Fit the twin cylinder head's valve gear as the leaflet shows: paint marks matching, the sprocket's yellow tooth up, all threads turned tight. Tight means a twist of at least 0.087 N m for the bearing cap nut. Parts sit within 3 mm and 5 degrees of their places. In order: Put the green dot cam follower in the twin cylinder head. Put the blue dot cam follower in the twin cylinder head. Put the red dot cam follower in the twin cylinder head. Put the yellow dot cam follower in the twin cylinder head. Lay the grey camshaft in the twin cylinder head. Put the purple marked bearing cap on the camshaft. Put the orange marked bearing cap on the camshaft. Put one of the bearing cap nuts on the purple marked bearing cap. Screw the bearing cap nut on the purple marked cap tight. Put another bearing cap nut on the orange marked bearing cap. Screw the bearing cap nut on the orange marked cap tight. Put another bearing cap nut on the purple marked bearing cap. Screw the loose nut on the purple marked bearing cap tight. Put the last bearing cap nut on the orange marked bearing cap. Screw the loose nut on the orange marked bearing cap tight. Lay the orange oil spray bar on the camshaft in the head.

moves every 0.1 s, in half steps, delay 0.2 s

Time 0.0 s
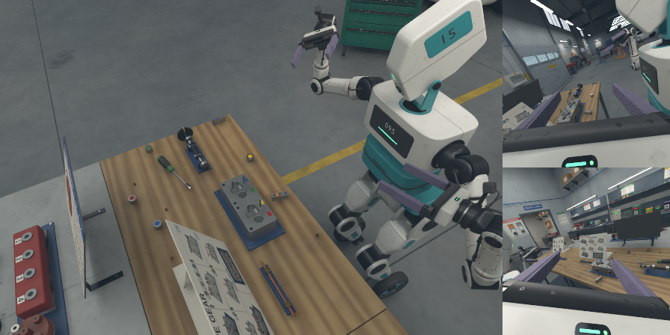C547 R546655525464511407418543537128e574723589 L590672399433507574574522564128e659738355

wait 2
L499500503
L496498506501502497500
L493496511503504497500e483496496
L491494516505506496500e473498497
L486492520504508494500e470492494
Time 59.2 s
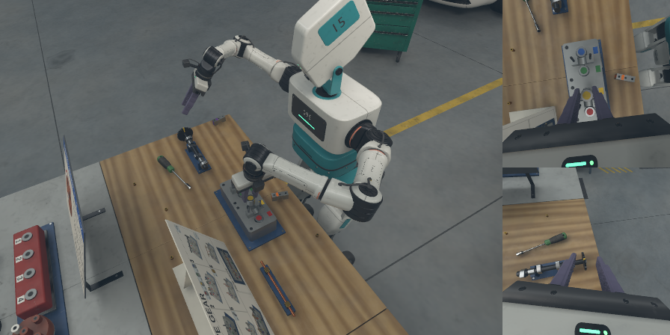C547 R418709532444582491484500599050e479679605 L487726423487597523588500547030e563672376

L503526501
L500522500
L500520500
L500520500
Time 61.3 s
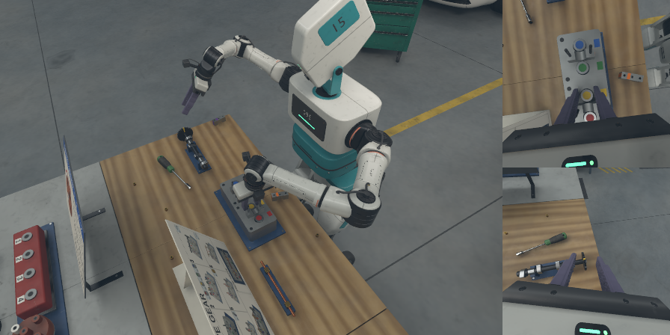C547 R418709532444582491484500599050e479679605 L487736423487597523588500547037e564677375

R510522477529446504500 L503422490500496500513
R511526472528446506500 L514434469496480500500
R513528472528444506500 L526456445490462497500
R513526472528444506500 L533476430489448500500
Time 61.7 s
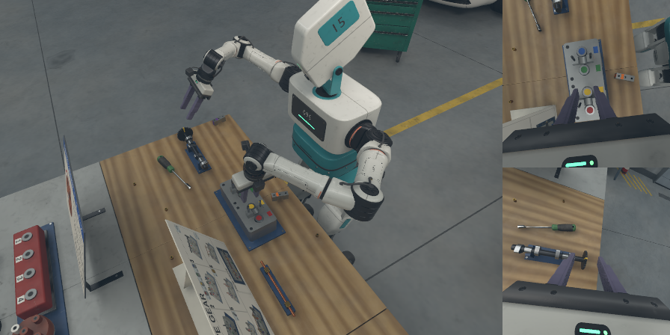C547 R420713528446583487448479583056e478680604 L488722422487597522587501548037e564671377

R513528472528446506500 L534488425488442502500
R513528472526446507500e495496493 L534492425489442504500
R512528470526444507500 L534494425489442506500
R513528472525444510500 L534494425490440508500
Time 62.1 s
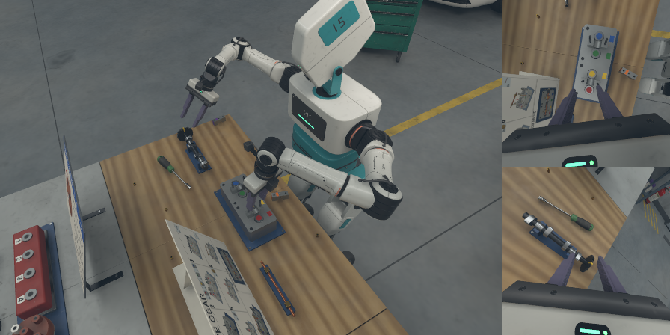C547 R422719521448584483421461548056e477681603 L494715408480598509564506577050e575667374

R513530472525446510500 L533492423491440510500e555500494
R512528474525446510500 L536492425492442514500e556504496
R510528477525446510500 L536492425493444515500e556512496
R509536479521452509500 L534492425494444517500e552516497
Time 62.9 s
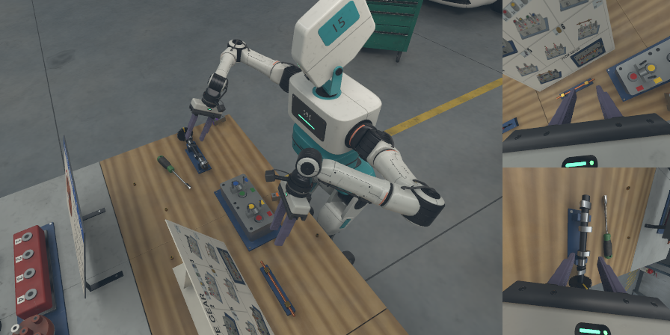C547 R427734510453585475424447462056e474682600 L509712374468591475477518596050e600671371

L529490440497452527500
L517494466498472518500
L505498490
L499500498500498500500
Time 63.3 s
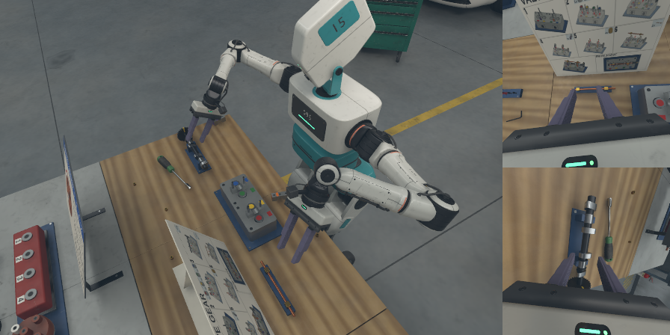C547 R427735510454585475425447460056e474682600 L516709358463583459438511578050e611677371

hold
hold
R494518496500498500500
R486538490
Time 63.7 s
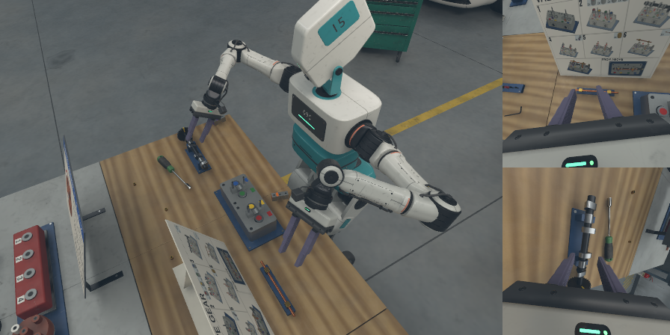C547 R427735510454585475425447460056e474682600 L517709357463582457434509575050e612678371

R483542489
R484536491
R492520495
R497506499
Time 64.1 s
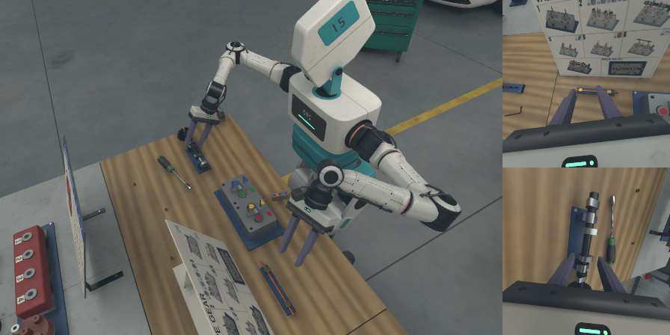C547 R424741508454585475425447459056e473683598 L517709357463582457434510575050e612678371

hold
hold
R500500500499500498460
R500500500499500498460
R500500500500500500460
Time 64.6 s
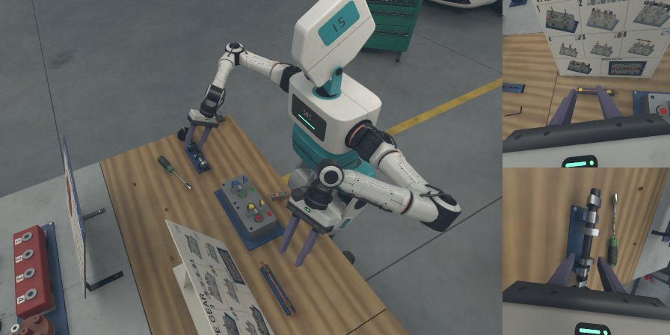C547 R423744507454585475426447459056e472684597 L517709357463582457434510575050e612678371

hold
hold
R500500500502500499461
hold
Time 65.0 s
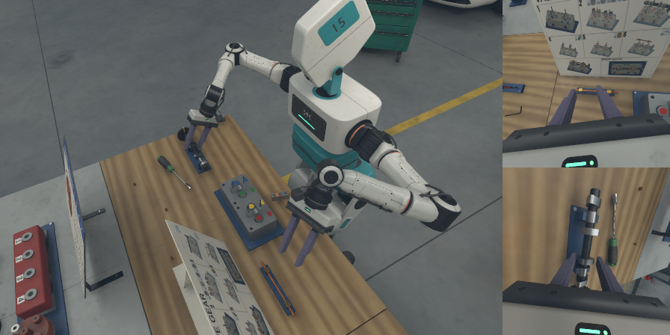C547 R423744507454585474425448459039e472684598 L517709357463582457434510575050e612678371

hold
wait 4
R502482499
R503464497
R511442485e497474493
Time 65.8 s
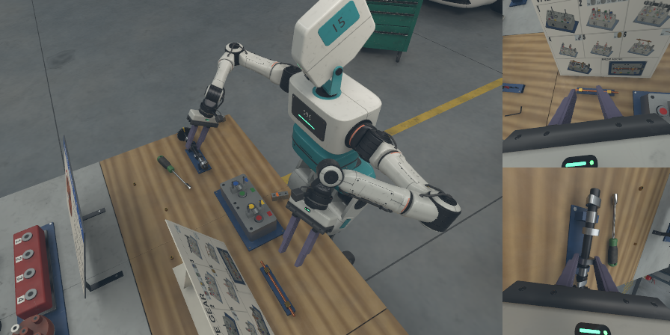C547 R423744507455585475425448459037e472684597 L517709357463582457434510575050e612678371

R523428470
R535428457
R542440448
R545448444
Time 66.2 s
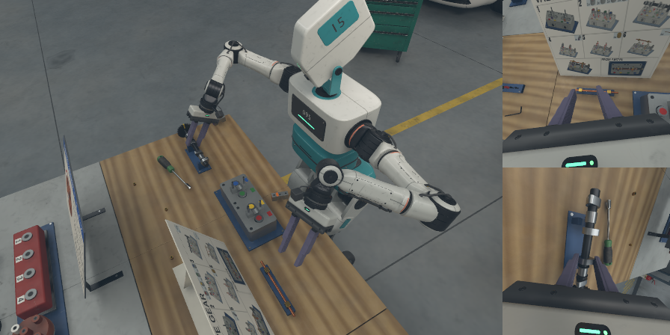C547 R426735505455586476424449459037e471680594 L517709357463582457434510575050e611678371

R545454444
R546452446
R546452446
R545456444e491462443
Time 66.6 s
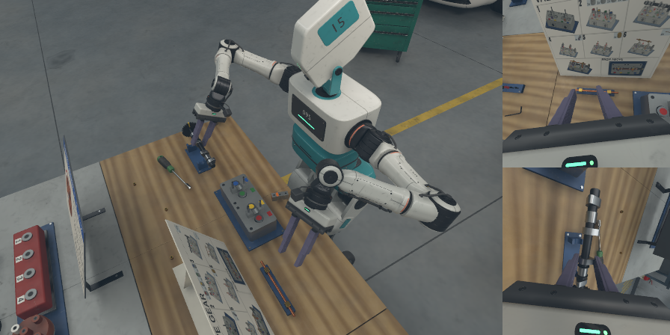C547 R435725492455586476425449459037e466673584 L517709357463582457434510575050e611678371

R547458444e495460442
R549464443e497466435
R550470440e499470434
R550478440e502472433
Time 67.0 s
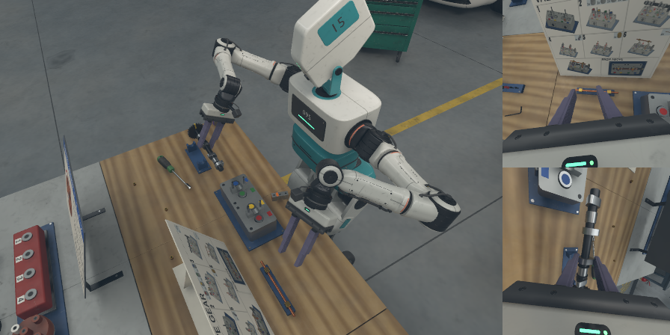C547 R445717480455586476425449459037e463665570 L516709357463582457434510575050e611678371

R552484440e505474430
R552488440e507478429
R552492440e512480429
R552494440e515484428
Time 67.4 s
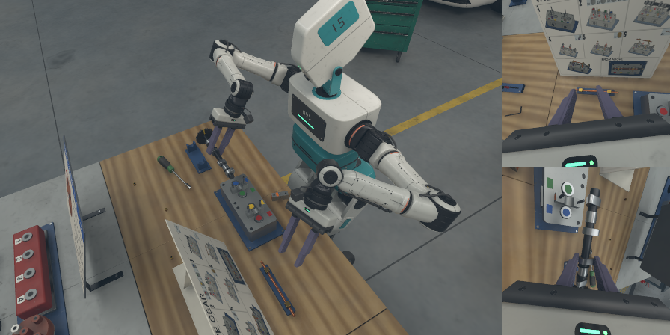C547 R456713466455586476425449459037e463659554 L517709357463582457434510575050e611678371

R552494440e519486426
R552494440e524486429
R552496440496500501500e527490430
R552500440e530494431
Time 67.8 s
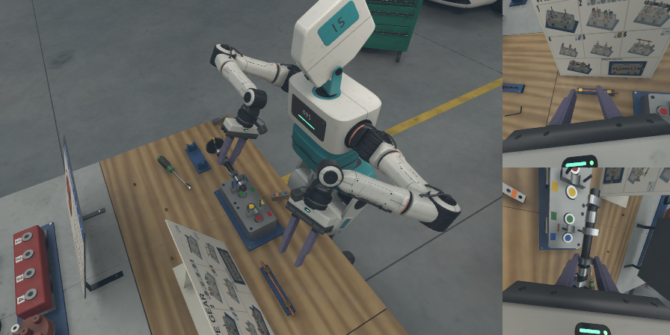C547 R467713452455586476425449459037e466655536 L517709356463582457434510575050e611678371

R547506444e529498436
R533522462e519506454
R519530482e507512474
R507520495e502508489
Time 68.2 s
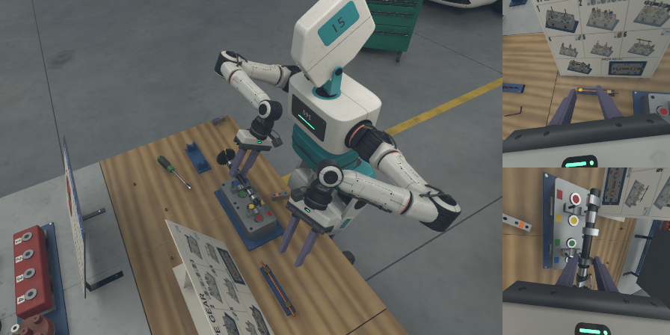C547 R478715438454585476425448460037e472655520 L517709356463582457434510575050e611678371

R503500501e501500497
Re503498501
hold
hold
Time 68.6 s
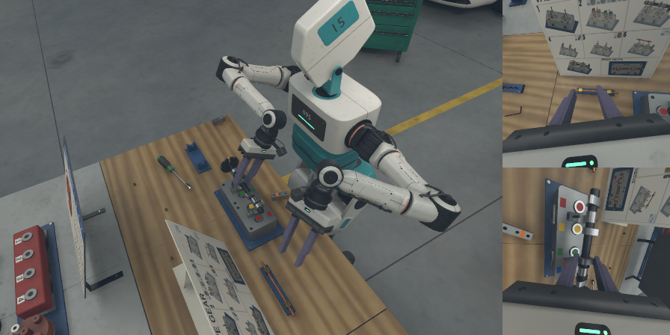C547 R480721435454585475425448460037e473657517 L516709356463582457434510575050e612678371

hold
R498498501
R496504501499498503500
R497516503
R501526502
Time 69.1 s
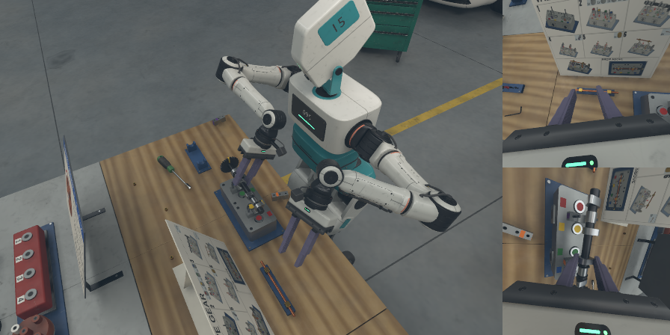C547 R479722435454585475425448459037e472657517 L517709356463582457434509575050e612678371

R503530501500500500500
R503524501
R503518501
R503514501
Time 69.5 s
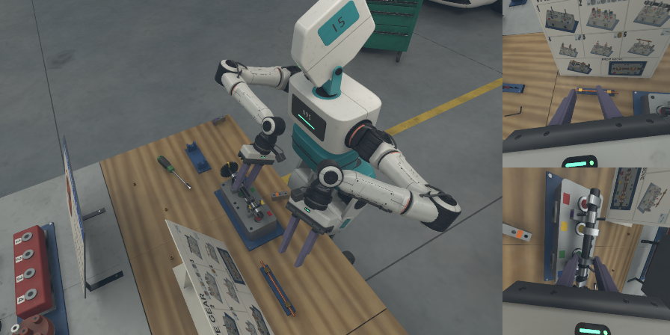C547 R479729436454585475425448459037e471660516 L517709356463582457434509575050e612678371

R503506501
hold
hold
R501500502500500500510
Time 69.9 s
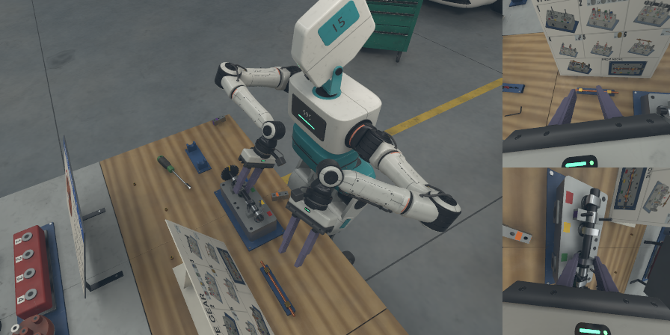C547 R479732435454585474425447459037e471662516 L517709356463582457434509575050e612678371

R501500502500500500506
hold
hold
hold
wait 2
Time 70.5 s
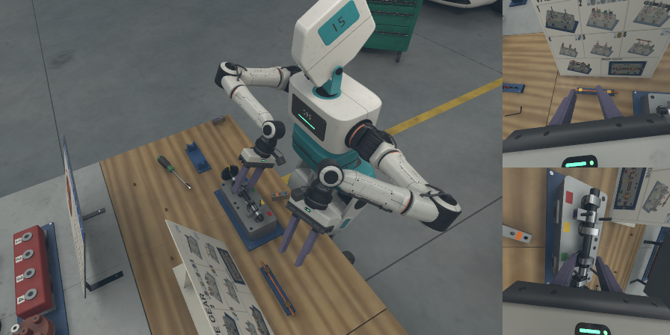C547 R479732436454585474425447459047e471662516 L517709357463582457434510575050e612678371

hold
hold
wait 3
R511478507
R522454513
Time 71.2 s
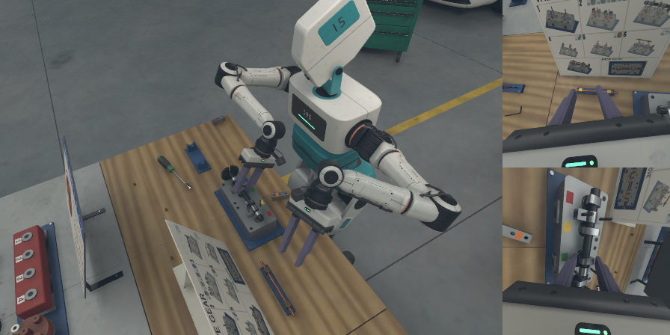C547 R479732436454585474425447459043e471662516 L517709357463582457434509575050e612678371

R519434512
R509424512500502500500
R494428530498514494500
R483442556494528489540
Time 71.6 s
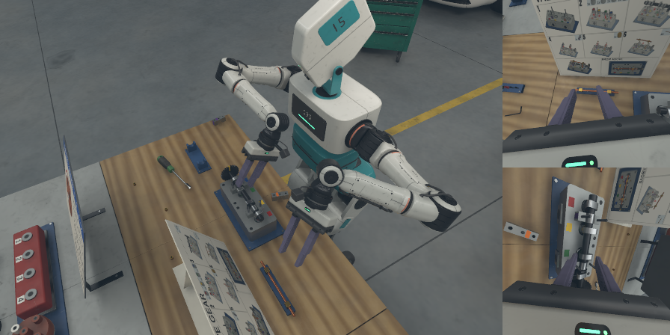C547 R482723438454585474426447459043e472657517 L517709357463582457434509575050e612678371

R476470578488542485540e482482567
R472494590485554482540
R471504594485560482540
R471508594485560484540
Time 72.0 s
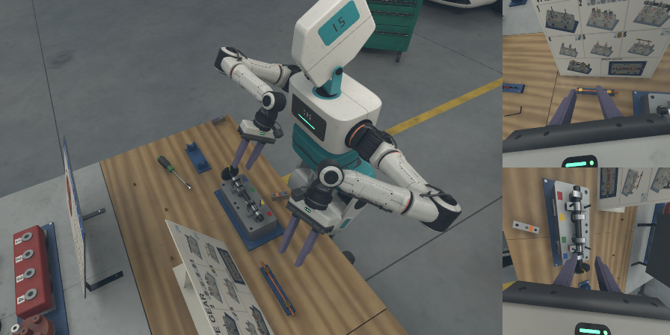C547 R480711449456587478415451478043e470652528 L517709357463582457434509575050e612678371

R471512594487562483519
R471514594488562485500
R471518592489562487500
R473522592489562489500e497512576
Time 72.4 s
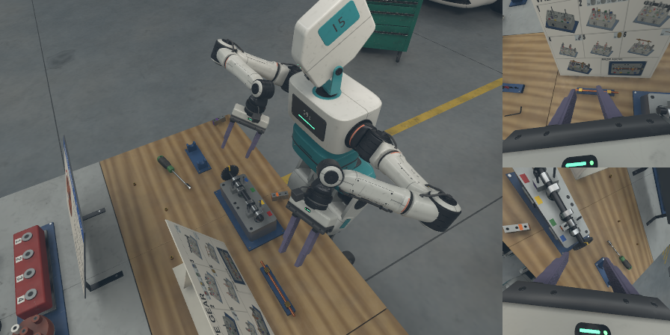C547 R474713470459590487410463525085e466654545 L517709357463582457434509575050e612678371

R473524592490562491500
R473524592488562492500
R473526592489562493500
R472528590492562495500
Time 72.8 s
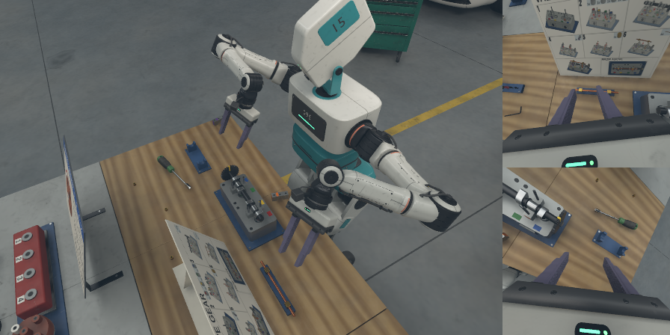C547 R468717491463593496430475567085e465657563 L517709357463582457434509575050e612678371

R472528590492564497500
R474526591493564498500
R474526591493562498500e526530569
R472526590494562500500
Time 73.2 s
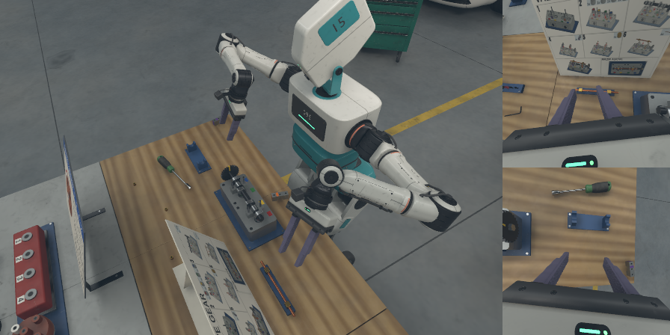C547 R462723511467594505470485594085e467665581 L517709357463582457434509575050e612678371

R472524590494564502500
R474526591495564504500
R474526591498562505500
R472524590498562507500
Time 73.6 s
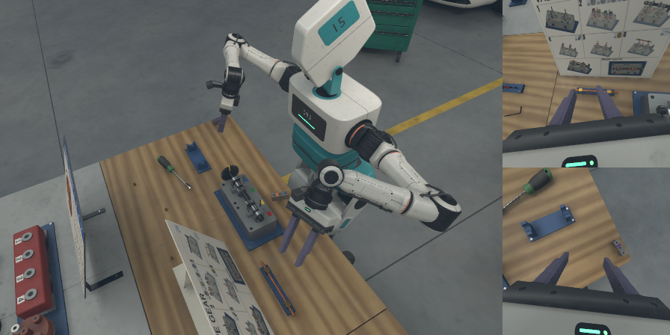C547 R456729532472595514519491598085e474674597 L517709357463582457434509575050e612678371

R472526590497562508500
R475528586497560510500
R482536567499548509500
R488540541500534506500
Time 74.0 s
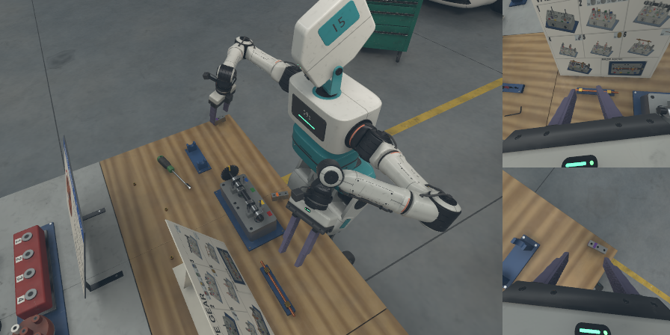C547 R450735552477595523563496578085e483683609 L517709357463582457434509575050e612678371

R493526520501516504500
hold
hold
R499498498500500500500
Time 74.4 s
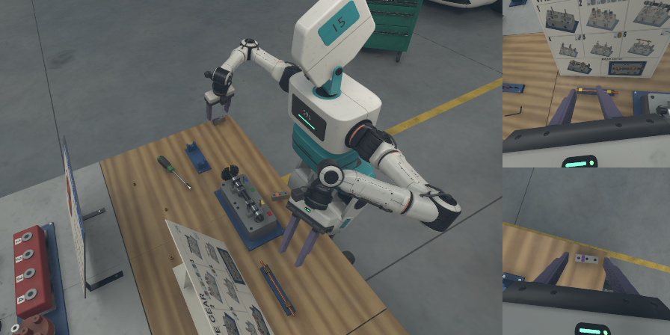C547 R447742563480594528582500558085e488688614 L517709357463582457434509575050e612678371

hold
R500504500
R501520504500496500500
R502536506499494498500
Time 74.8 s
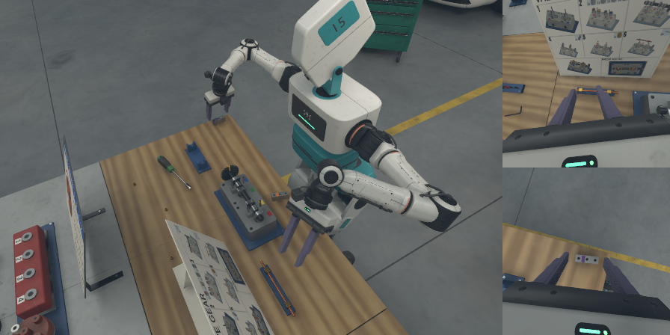C547 R447742563480594528582500558085e488688613 L517709357463582457434510575050e612678371

R503542503499496498500
R501536502
R500520500
hold
